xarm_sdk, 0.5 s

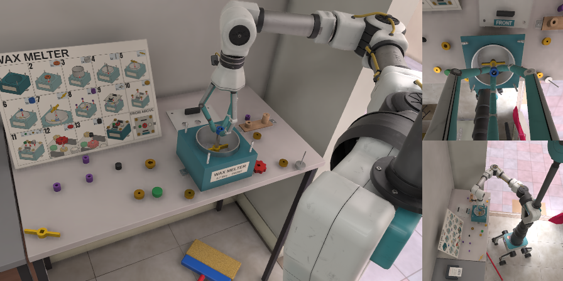R 455 -269 137, 0 0 -100, -79 -62 0, 16, tips 0 -11 199, 15 9 199, -12 9 199. Base. Camera 0 390 753, 45 -63 -64, -74 -66 13
arm.set_servo_cartesian([455.2, -269.4, 137.3, -179.8, 0.1, -51.8])
arm.set_gripper_position(80)
arm.move_thumb(0.0, -11.4, 199.1)
arm.move_index(14.8, 9.4, 199.3)
arm.move_middle(-12.1, 8.7, 199.3)
base.move(0.0, 0.0, 0.0)

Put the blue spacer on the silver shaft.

arm.set_servo_cartesian([455.8, -269.0, 95.5, -179.8, 0.1, -51.9])
arm.set_gripper_position(9)
arm.move_thumb(0.0, -3.3, 196.5)
arm.move_index(-0.9, 2.6, 194.1)
arm.move_middle(2.7, 3.0, 194.1)
